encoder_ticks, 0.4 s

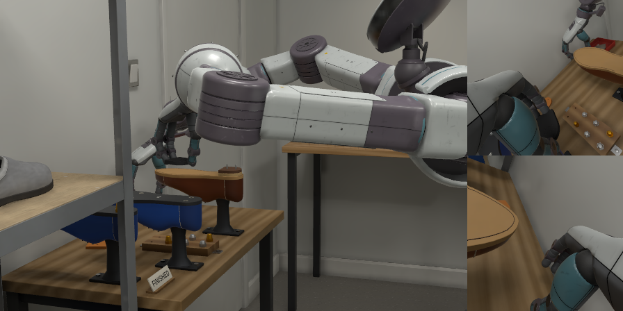R joints -31 125 39 74 138 -33 -41, 871 -491 88, 2 -2 -100, 85 52 0, 62, tips 21 17 153, 30 99 155, 6 99 155. L joints 132 29 -86 110 71 -71 52, 699 -105 260, 0 0 -100, -83 56 0, 48, tips 23 -23 153, 31 -91 155, 6 -92 154. Torso joints 329. Base. Camera 411 1650 567, 9 -98 -17, -100 -9 -1
1697,3475,2487,2891,3622,1668,1585,62,21,17,153,30,99,155,6,99,155,3547,2373,1075,3304,2857,1240,2643,48,23,-23,153,31,-91,155,6,-92,154,329,0,0,2048

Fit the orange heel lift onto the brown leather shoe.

1630,3554,2577,2863,3624,1639,1558,62,21,17,153,30,99,155,6,99,155,3548,2373,1075,3304,2857,1240,2643,33,30,-77,131,29,-55,143,7,-71,147,328,0,0,2048
